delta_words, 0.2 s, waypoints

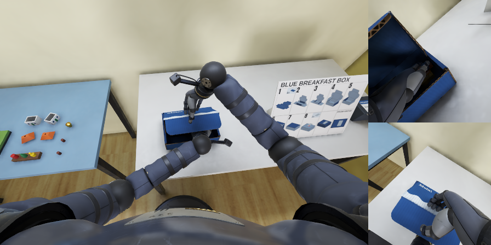R 18 512 348, -14 89 -42, -18 40 90, 50, tips 15 15 124, 21 79 125, 4 80 126, -13 80 122, -27 82 109. L 94 710 339, 7 100 4, -4 4 -100, 30, tips 55 -104 74, 27 -144 96, 5 -153 102, -18 -146 97, -40 -123 85. Base. Head 0 58. Camera 725, 0 85 53, 100 0 0

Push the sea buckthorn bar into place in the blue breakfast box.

R right 0 close 1t500500500i500500500m500499500r500500500l500500500 L left 4 near 5 tipnear 1 tipleft 1 close 1t501500500i500501501m500500500r501501501l500500500 B500500500
